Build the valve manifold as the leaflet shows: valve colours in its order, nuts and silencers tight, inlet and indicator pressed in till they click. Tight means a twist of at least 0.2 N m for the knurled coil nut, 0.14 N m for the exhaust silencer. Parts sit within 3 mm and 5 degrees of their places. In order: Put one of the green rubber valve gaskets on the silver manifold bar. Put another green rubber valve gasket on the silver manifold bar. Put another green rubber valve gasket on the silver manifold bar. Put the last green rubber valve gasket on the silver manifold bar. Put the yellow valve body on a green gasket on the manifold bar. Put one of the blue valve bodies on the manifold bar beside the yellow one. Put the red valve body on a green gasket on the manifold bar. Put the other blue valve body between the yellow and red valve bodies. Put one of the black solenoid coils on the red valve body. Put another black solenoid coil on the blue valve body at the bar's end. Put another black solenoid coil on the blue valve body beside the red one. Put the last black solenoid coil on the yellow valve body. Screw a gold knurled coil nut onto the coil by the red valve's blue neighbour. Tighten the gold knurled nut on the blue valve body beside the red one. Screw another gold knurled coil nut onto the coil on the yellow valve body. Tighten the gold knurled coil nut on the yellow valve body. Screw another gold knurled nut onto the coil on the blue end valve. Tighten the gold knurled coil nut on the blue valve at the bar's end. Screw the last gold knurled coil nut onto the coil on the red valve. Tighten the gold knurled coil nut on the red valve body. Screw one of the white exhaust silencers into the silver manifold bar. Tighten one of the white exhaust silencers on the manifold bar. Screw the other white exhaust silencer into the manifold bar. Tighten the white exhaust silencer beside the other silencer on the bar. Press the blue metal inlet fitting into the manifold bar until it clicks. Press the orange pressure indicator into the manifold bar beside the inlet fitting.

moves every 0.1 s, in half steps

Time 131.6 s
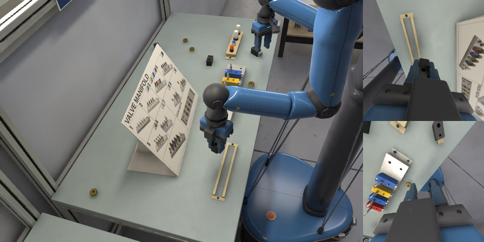C547 R568707536500600500589500546038e637666500 L509713409500600499420501560026e588670413

L517484613503556500500
L517484613501556498500
L517484613503556500500
L517484613503556500500
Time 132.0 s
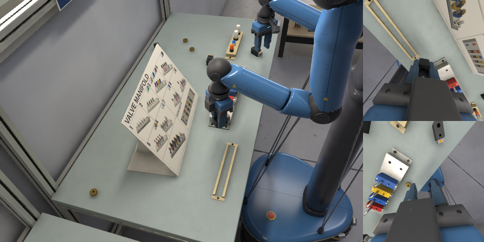C547 R567707536500600500589500546038e637666500 L514709437499600499457500590026e586670408

L519486615501556498500
L518488616501556498500
L519492615501556498500
L517494613501556498500
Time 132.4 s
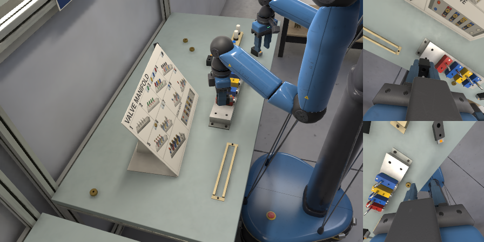C547 R567707536500600500589500546038e637666500 L518707461500600499498501600026e576671411

L515500598501548498500
L512506580503540500500
L508514553503526500500
L504516529501514498500
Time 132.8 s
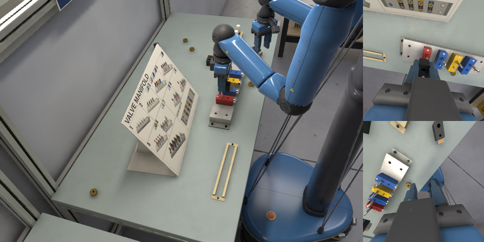C547 R567707536500600500589500546038e637666500 L520708479500600500527500596026e569671419

hold
L500500503
hold
hold
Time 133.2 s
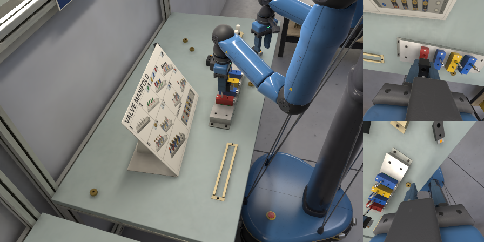C547 R567707536500600500589500546038e637666500 L521710480500600500530500596026e569671420

L500508500
L500518500500500503500
L500520500
L500516500
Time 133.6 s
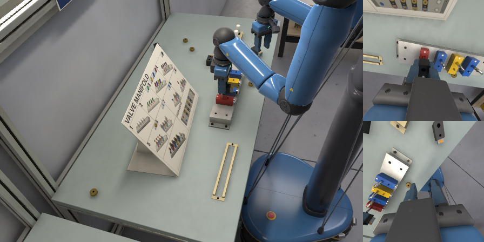C547 R567707536500600500589500546038e637666500 L521713480499600500530500596026e569671419

L500512500
L500510500
L500514500
L500524500
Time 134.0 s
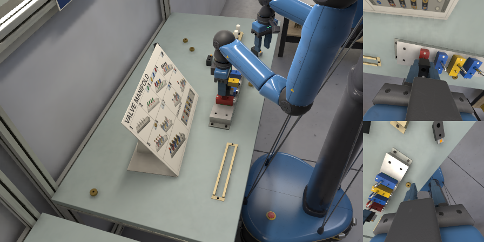C547 R568707536500600500589500546038e637666500 L521716480499600500530500596026e570671418

L500524500
L500522500
L500516500
L500510500
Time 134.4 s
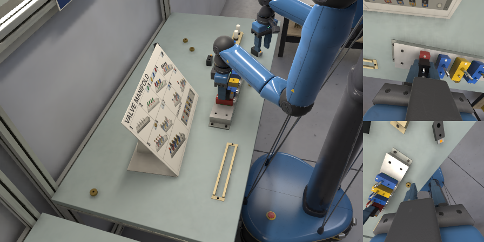C547 R567707536500600500589500546038e637666500 L521721480499600500530500596026e570671418

L500504500
hold
hold
L500502500500500500510
hold
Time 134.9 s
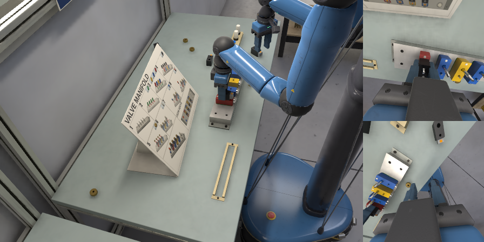C547 R568707536500600500589500546038e637666500 L521721480500600500530500596026e570671418

hold
L500502500
R494504508500500500505 L500492500
R481512523500498500500 L500478500
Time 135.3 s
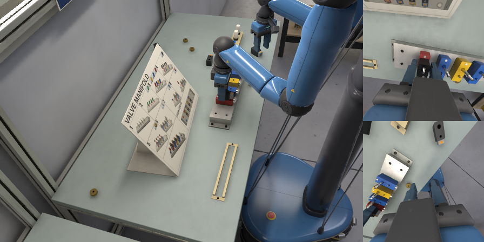C547 R566708537500600500589500546038e636666501 L521720480499600500530500596036e570671418

R469528547500494500500 L500458497
R461544575500490500500 L498440493500498500500
R469554594500490500500 L493442481500494500500
R490558603500488500500 L489458463498488499500
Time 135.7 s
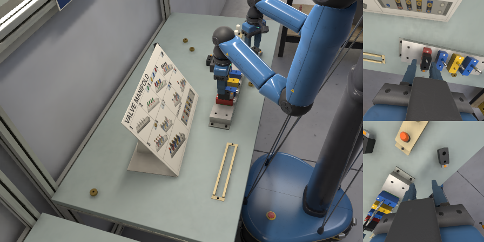C547 R560718554500600499585501552043e623670504 L520709477499600501527500596036e570671418

R516558599502488501500 L490476458498488499500
R538550586503490500500 L496490468500492500500
R543538564503492500500 L498496480500494500500
R534524541
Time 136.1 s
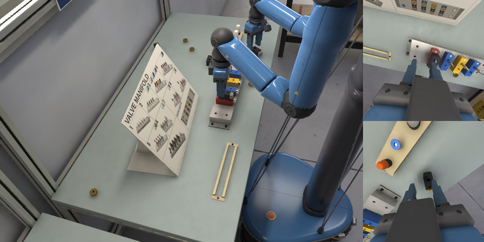C547 R567728571499600499581501558043e615671507 L519707471500600500520500598036e571671415

R519512521
R506504508
hold
hold
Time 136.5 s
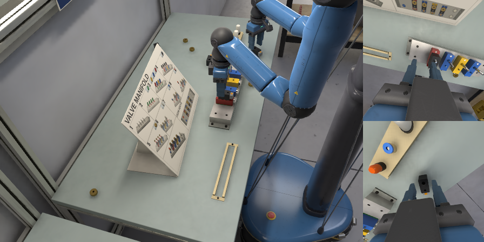C547 R568729573500600500581500558043e614671507 L518707471500600500520500598036e571671416

hold
hold
hold
L501500498
hold
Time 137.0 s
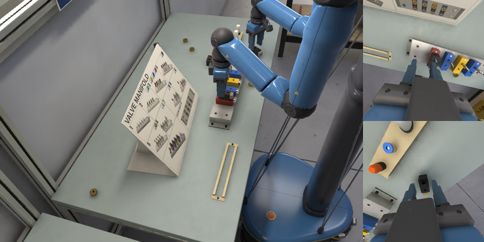C547 R568729573500600500581500558043e614671507 L519707471500600500520500598036e571671415

hold
hold
R502510501500498500500
R502522501
R500530500
